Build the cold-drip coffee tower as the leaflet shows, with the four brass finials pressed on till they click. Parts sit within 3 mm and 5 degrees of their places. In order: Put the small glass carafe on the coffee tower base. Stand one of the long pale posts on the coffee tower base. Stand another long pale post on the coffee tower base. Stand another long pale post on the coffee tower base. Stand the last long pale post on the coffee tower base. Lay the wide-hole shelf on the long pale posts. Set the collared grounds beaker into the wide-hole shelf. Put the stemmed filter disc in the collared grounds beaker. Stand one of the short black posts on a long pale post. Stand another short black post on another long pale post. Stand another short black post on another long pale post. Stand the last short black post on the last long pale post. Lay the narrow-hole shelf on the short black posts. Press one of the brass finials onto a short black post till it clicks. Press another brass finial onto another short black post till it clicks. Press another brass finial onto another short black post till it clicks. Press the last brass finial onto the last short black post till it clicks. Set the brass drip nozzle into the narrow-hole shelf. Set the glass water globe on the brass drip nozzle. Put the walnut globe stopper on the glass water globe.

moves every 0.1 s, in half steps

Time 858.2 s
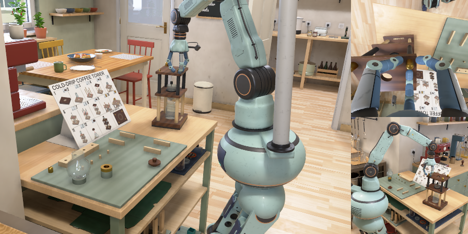C520 R508590676500600500428500431033t500475646i521512646m479512646e549494606

R500484500
R500470500
R500462500
R500462500
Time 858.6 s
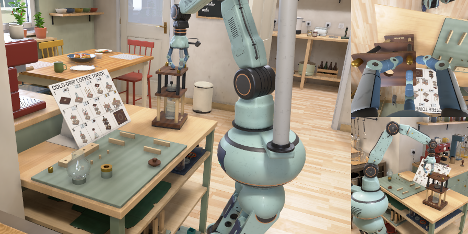C520 R508585676500600500428500431034t500475646i521512647m478512647e550493605

R502472499
R501482502
R500490500
hold
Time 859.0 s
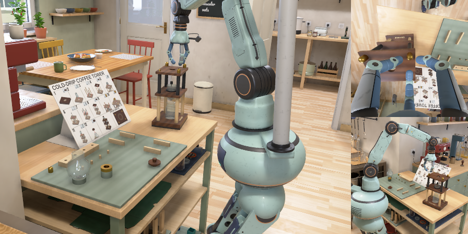C520 R508580675500600500428500431034t500475646i521512647m478512647e551493604

R500500500
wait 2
B501504500
B504511500
B508518500
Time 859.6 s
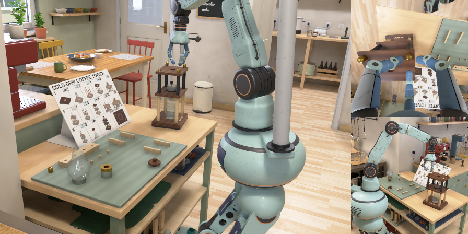C520 R507580674500600500428500431034t500475646i521512647m478512647e550493602

B511525500
B513529500
B513531500
B513532500
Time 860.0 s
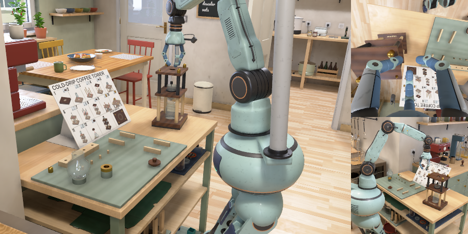C520 R501580662500600500428500431034t500475646i521512647m478512647e545493590

B513530500
B511526500
B509520500
B505513500
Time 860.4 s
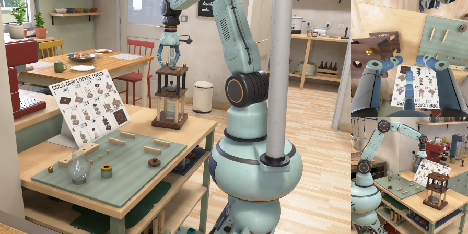C520 R496580650500600500428500431034t500475646i521512647m478512647e540493579

B502506500
hold
hold
hold
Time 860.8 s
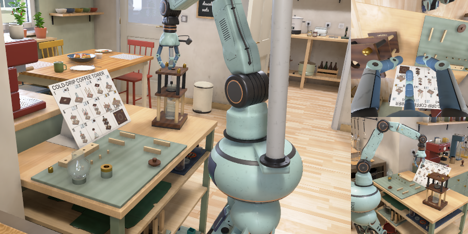C520 R496580649500600500428500431034t500475646i521512647m478512647e539493577

hold
hold
hold
hold
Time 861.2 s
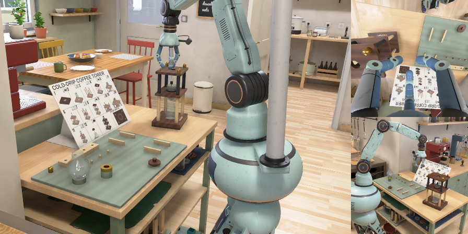C520 R496580649500600500428500431034t500475646i521512647m478512647e539493577

R492490494500498500500
R482482481500496500500
R460490458500492500500
R441506437500490500500
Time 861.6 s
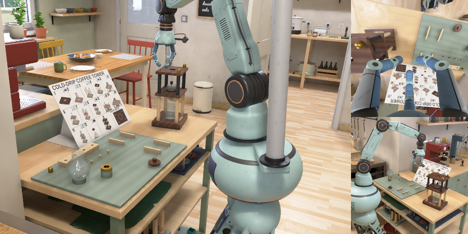C520 R490578642500600500431500428034t500475646i521512647m478512647e538492574

R430520428500488500500
R430528428500486500500
R432536429498486501500
R434542432498488501500
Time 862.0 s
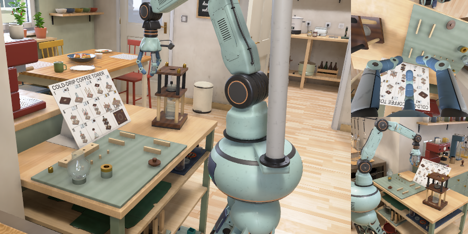C520 R475585627500600500438501422034t500475646i521512647m478512647e534492570

R434548432498488501500
R433548431498488501500
R435548434500488500500
R435550434500488500500
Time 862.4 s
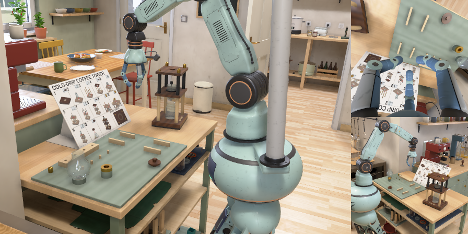C520 R460596612501600501445501416034t500475646i521512647m478512647e526495568

R435550434498488501500
R435548434500488503500
R436550431500488503500
R434550432498488501500
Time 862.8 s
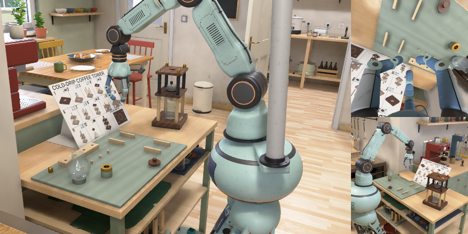C520 R446607597501600500453501412034t500475646i521512647m478512647e516500565

R437548435498488501500
R435550434498488501500
R435550434498488501500
R435550434500488503500
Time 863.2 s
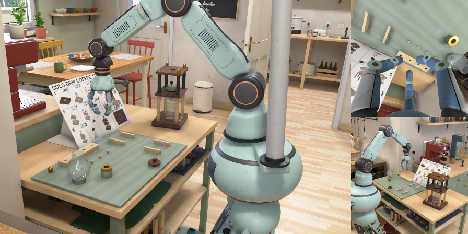C520 R432618582501600500461500408034t500475646i521512647m478512647e505508562

R434550432500488503500
R434550432500488500500
R435550434500488500500
R435550434500488503500
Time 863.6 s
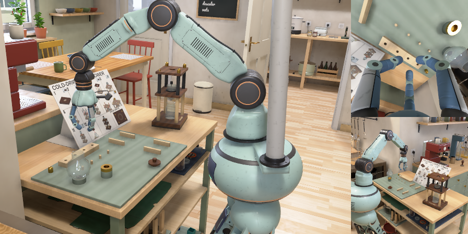C520 R418629567501600500470501405034t500475646i521512647m478512647e493520557

R435550434500488503500
R434550432498486501500
R435550434498488501500
R435548434500488503500
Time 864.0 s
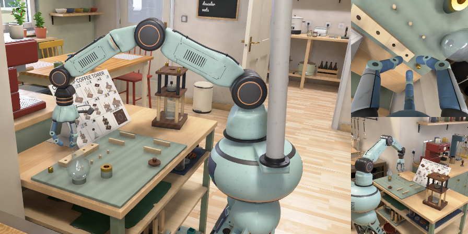C520 R404639552501600500479500402034t500475646i521512647m478512647e482535550

R439546439500488503500
R448542447498490501500
R460538460498494501500
R473534473500496503500
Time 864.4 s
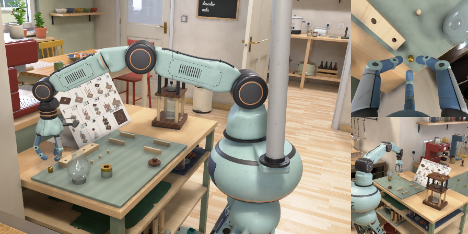C520 R394648542501600500486500401034t500475646i521512647m478512647e476553544

R485528484
R493520495
R498510501
hold
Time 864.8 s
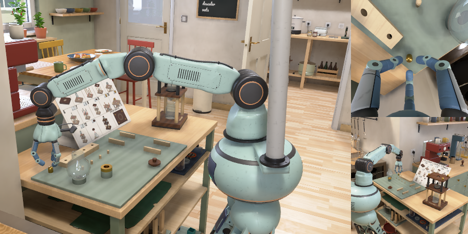C520 R393652540500600500486500401034t500475646i521512647m478512647e474559543

R500502500
R500502500
hold
hold
